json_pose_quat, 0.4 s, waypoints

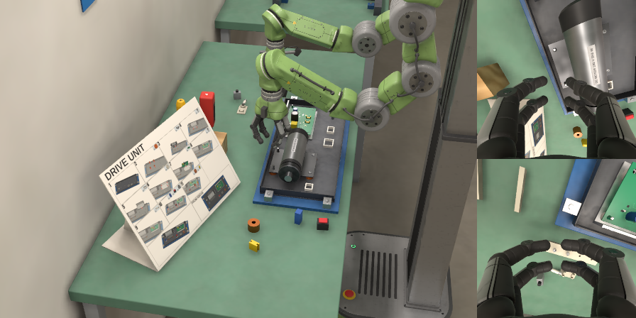R 486 -196 78, 0 -1 -100, -33 94 -1, 14, tips 18 -16 130, 18 14 130, -18 14 130, -18 -14 130. L 438 196 121, 0 0 -100, -94 35 0, 28, tips 18 22 147, 18 -22 146, -18 -22 147, -18 21 146. Base. Camera 201 1750 1246, 17 -78 -61, -98 -20 -2
{"right": {"position": [0.486, -0.196, 0.078], "rotation": [0.000, -0.168, 0.986, -0.004], "gripper": 0.014, "thumb": [0.018, -0.016, 0.130], "index": [0.018, 0.014, 0.130], "middle": [-0.018, 0.014, 0.130], "ring": [-0.018, -0.014, 0.130]}, "left": {"position": [0.438, 0.196, 0.121], "rotation": [0.003, -0.570, 0.821, 0.000], "gripper": 0.028, "thumb": [0.018, 0.022, 0.147], "index": [0.018, -0.022, 0.146], "middle": [-0.018, -0.022, 0.147], "ring": [-0.018, 0.021, 0.146]}, "base": [0.000, 0.000, 0.000]}

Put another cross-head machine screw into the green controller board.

{"right": {"position": [0.503, -0.164, 0.047], "rotation": [0.000, -0.256, 0.967, -0.004], "gripper": 0.015, "thumb": [0.018, -0.015, 0.130], "index": [0.018, 0.016, 0.131], "middle": [-0.018, 0.016, 0.131], "ring": [-0.018, -0.016, 0.131]}, "left": {"thumb": [0.018, 0.021, 0.146]}}
